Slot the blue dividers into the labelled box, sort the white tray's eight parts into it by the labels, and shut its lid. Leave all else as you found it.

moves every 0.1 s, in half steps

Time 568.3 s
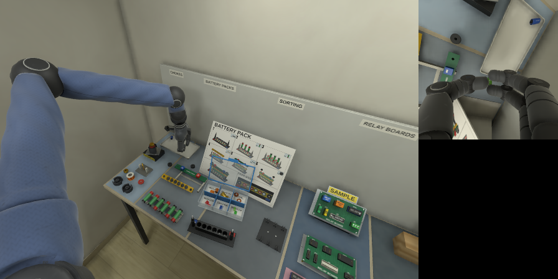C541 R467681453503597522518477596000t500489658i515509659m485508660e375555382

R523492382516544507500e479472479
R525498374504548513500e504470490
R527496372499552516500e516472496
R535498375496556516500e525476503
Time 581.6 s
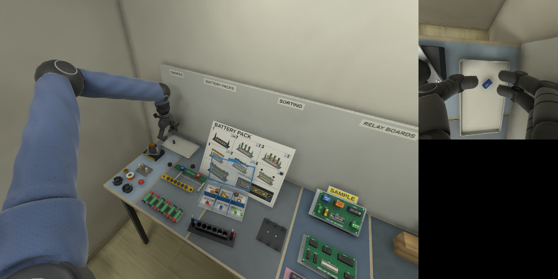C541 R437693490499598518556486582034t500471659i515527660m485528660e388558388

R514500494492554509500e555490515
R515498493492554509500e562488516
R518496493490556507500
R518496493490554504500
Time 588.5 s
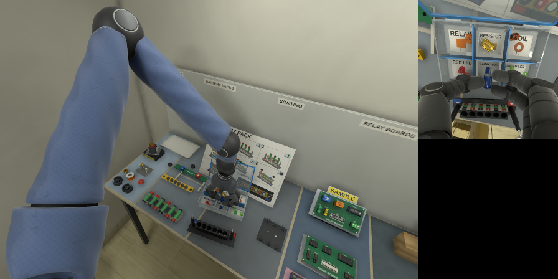C541 R518694373500600500594500465012t500481659i515516660m485515659e443525382

R500534494
R497514497
hold
hold
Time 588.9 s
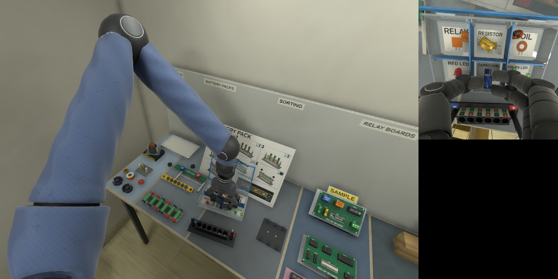C541 R517697373500600500594500465012t500481659i515515660m485515659e445529384

hold
R500498497
hold
R500498497
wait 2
Rm500498499
Rt500501500i500499500m500499500
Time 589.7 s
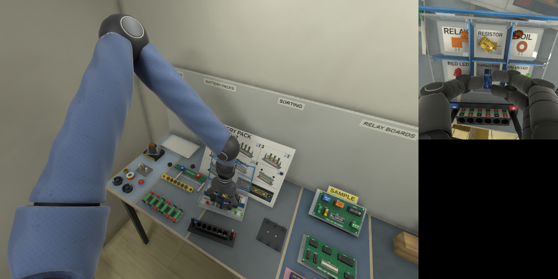C541 R517698373500600500594500465012t500481659i515515660m485515659e445529384

Rt500499500i500501500m500501500
Rt500498500i500502500m500502500
Rt500496500i500504500m500504500
hold
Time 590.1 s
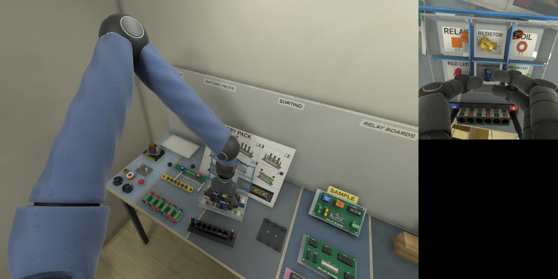C541 R517698373500600500594500465017t500478659i515518660m485518660e445529384

Rt500498500i500503500m500503500
hold
R499494499
R499470499
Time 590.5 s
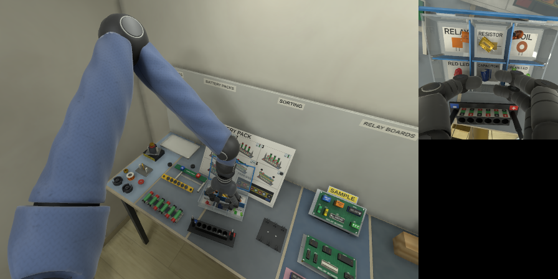C541 R517697373500600500594500465021t500477659i515520660m485520660e445529384

R496444499501504501500
R492432500504524499500
R487434502507546499500e478446468
R484444504507558499500e487448465
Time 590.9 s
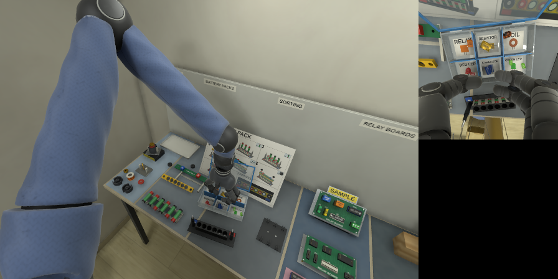C541 R515683374501600504583501445021t500477659i515520660m485520660e439519379

R487452504508560500500
R487456504508558500500
R487456504510558501500
R484454504509560503500e487462468
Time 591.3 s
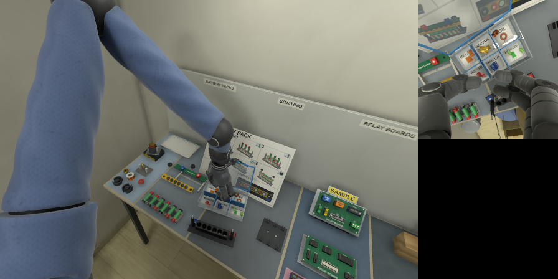C541 R512674375504599510551506414021t500477659i515520660m485520660e434509371

R484452504510560504500e485460466
R484450504510554504500e481462468
R486452503509546503500e480468469
R490468502504528501500
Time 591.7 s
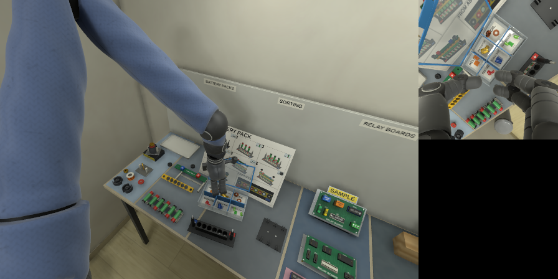C541 R509664377506599515516514402021t500477659i515520660m485520660e430499362

R496486501501510501500
hold
hold
R507488521503510500500t500499500i500502500m500502501
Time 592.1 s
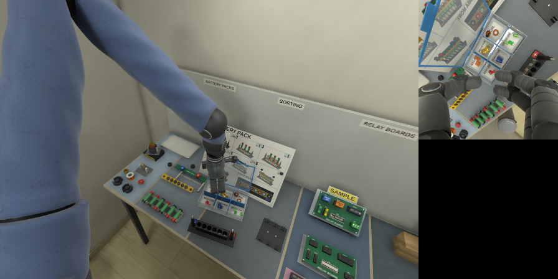C541 R509664378505599515513514402021t500477659i515520660m485520660e429498361

R513474549506522503500
R521464576507532504500
R527462590510538504500m500501500e520494494
R528472594510538504500e528498500
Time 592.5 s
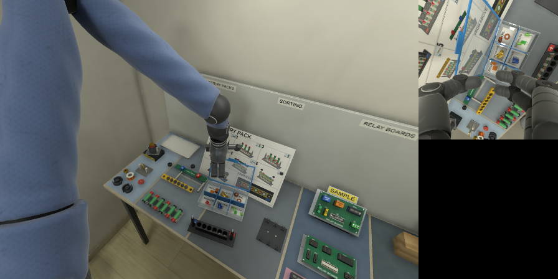C541 R514657396507598519488520403023t500476659i515522660m485522660e429496360

R527486590510536504500e533508510
R522506580509530503500
R521526568509524503500
R510548541506514503500
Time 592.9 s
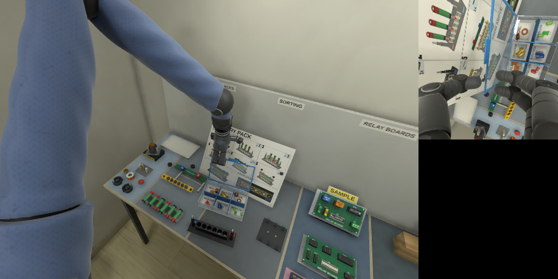C541 R518660413508597522467523409024t500476659i515522660m485522660e435499363

R503564511
R501566496e529546539
R498552490501500499500e524536529
R491520472503500497500e509512511
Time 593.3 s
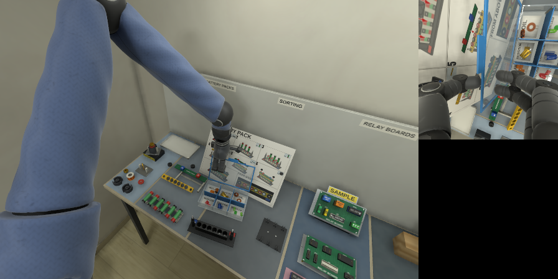C541 R518673413508597522466524409024t500476659i515522660m485522660e440507369

R481488451506500497500e491490492
R474476430508500497500e484478482
R469482417510500496500e487480482
R471496418508500497500
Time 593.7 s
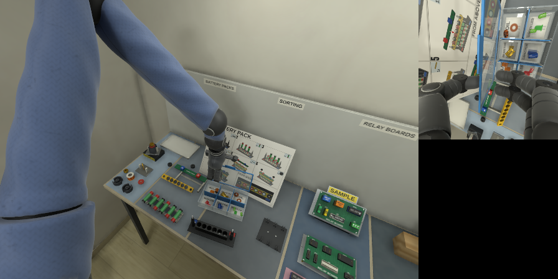C541 R513670398511595529467531411024t500476659i515522660m485522660e436502365

R471514424506500500500
R475534431500500500500
R478548437496500501500
R482554446494500503500e533536529
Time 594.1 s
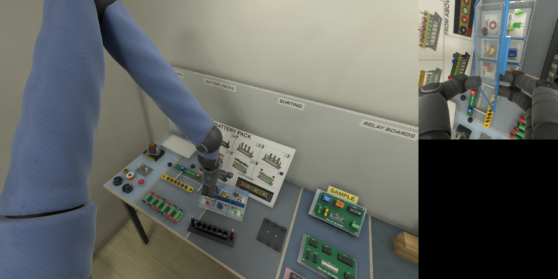C541 R508679384511595529467530411024t500476659i515522661m485522660e438504367

R484554456494500503500e536536529
R485548461e531538531
R487540462496500501500e527534527
R487524462
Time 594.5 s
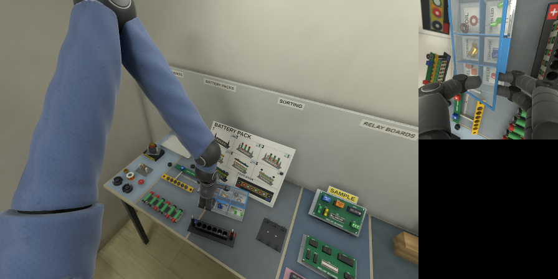C541 R505689376509596526467527410024t500476659i515522661m485522660e444510372

R487508465496500501500
R497508492492500503500
R509518520490500504500
R510524524492500503500
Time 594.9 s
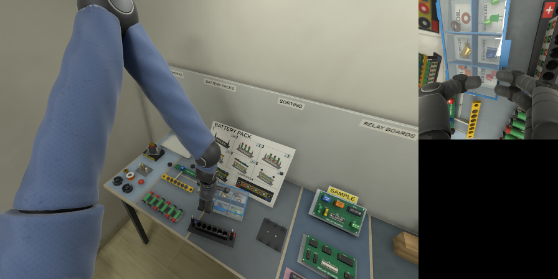C541 R504692375508597521466522409024t500476659i515522661m485522660e445513374

R506522511
R500520500
R499520496
R500518497i500502502
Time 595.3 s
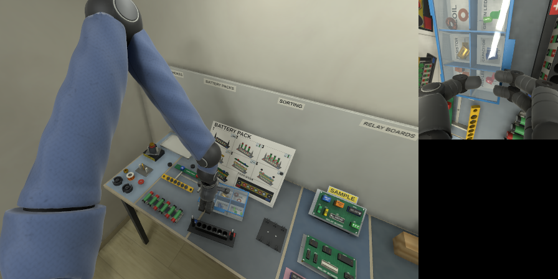C541 R505696376507598519466520408021t500476659i515520658m485520658e446517377

R503510500
Ri500504503m500504503
R501508501503500500500i500505504m500504504
R501504501t500496499i500509504m500509504
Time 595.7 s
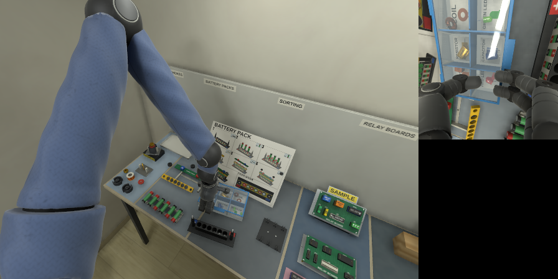C541 R505696376507598518466520408021t500476659i515520657m485520657e446518377

R503486500t500487501i500520505m500519505e506492494
R503462500t500485507i500528512m500527512e493474482
R506440500t500487509i500526511m500525511e481460473
R511424506i500508506m500508506e476454468
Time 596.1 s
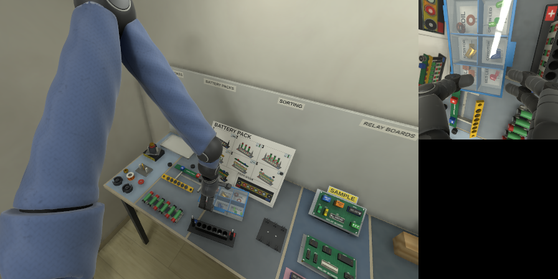C541 R506688377507598519466520408066t500460666i515548670m485548670e443512373

R524416515i500496501m500496501e478454465
R533416524t500499501i500492499m500493499e484458465
R531430522t500499499m500495499e488470472
R523450517e494482483
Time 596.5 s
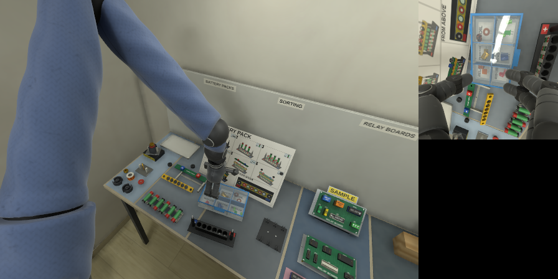C541 R512672382507598519466521408061t500458668i515542669m485541669e439501365

R513474507
R503490500
hold
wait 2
Rt500493505i500506504m500506504
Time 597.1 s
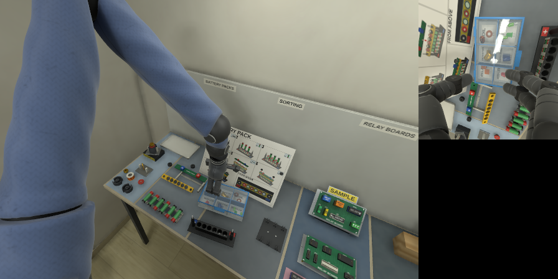C541 R513670383507598519466521408061t500458667i515541669m485541669e438500363

Rt500477511i500522510m500522510
Rt500464511i500535510m500535510
Rt500464505i500534505m500534505
Rt500473499i500527499m500527499
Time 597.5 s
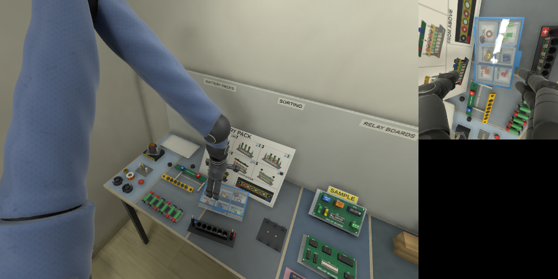C541 R513670383507598519466521408131t500422679i515576680m485575680e438500363

Rt500485497i500515498m500515498
Rt500493498
Rt500497499
R499500499t500499500
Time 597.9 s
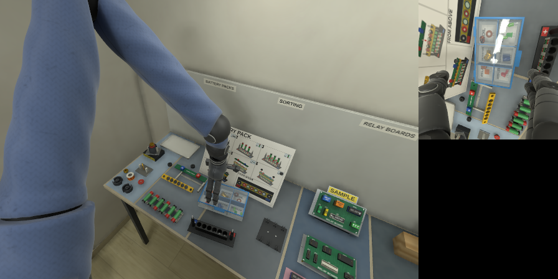C541 R513670383507598519466521408152t500407677i515591678m485590678e438500363

R492518503493500501500t500501500
R483538509486500506500t500501500
R480552514482500507500
R479556516482500507500e516550541
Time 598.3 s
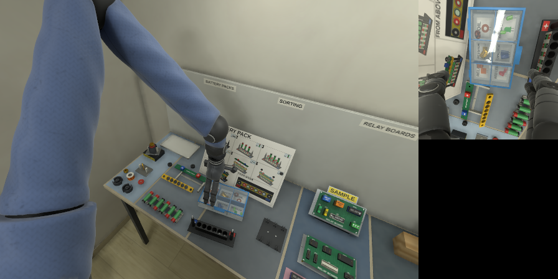C541 R510678385504599511465511407152t500408677i515591678m485590678e437506369

R480554512483500506500e519548538
R485548507486500506500e520546534
R492540503492500503500e519540529
R496536499
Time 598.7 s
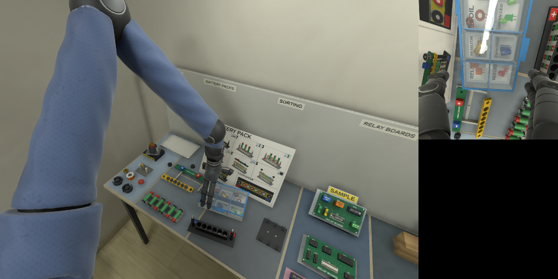C541 R507689387500600500465500406152t500408676i515591678m485590678e440514375

R499532499
R500532497
R499532499
R500528497
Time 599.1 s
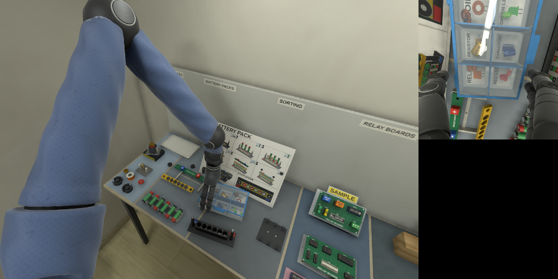C541 R506696387500600500465500406152t500408676i515591678m485590678e443520379

R500516497
hold
hold
hold
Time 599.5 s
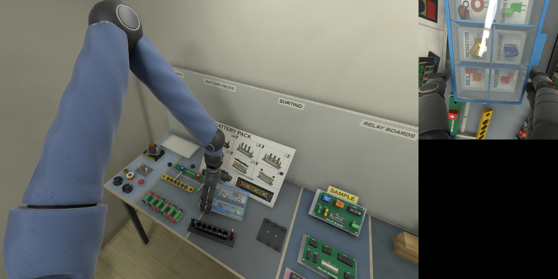C541 R506699387500600500465500406152t500408676i515591678m485590678e443522380

hold
R500498497
Rt500509500i500492500m500492500
Rt500512500i500488500m500488500
Rt500511500i500489500m500489500
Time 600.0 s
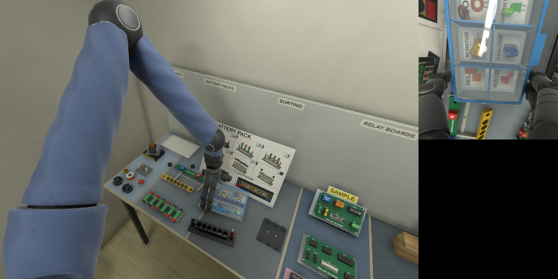C541 R506700387500600500465500406144t500416677i515583679m485582679e443522380

Rt500509499i500489499m500489499
Rt500507500i500501500m500502500
Rt500501501i500501500m500501500
Rt500500502i500497501m500497501
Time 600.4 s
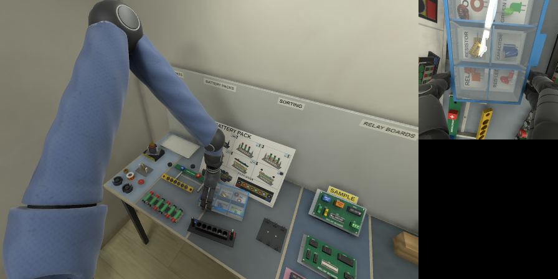C541 R506699387500600500465500406135t500422677i515579678m485579678e443522380

Rt500504503i500489502m500490502
Rt500508502i500488502m500489502
Rt500510502i500491502m500492501
Rt500512502i500490501m500491501
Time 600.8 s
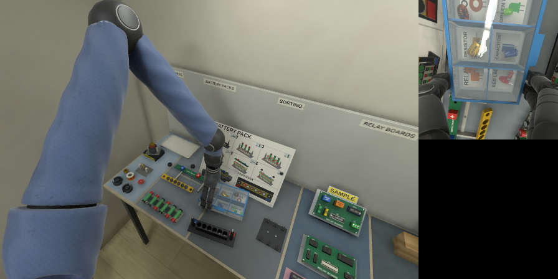C541 R506699387500600500465500406132t500421678i515576679m485575679e443522380

hold
hold
hold
hold
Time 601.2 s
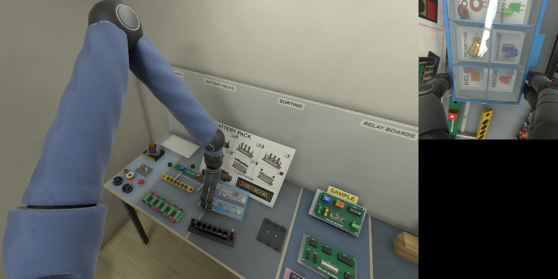C541 R506699387500600500465500406132t500422678i515576678m485575678e443522380

hold
hold
hold
R501496496
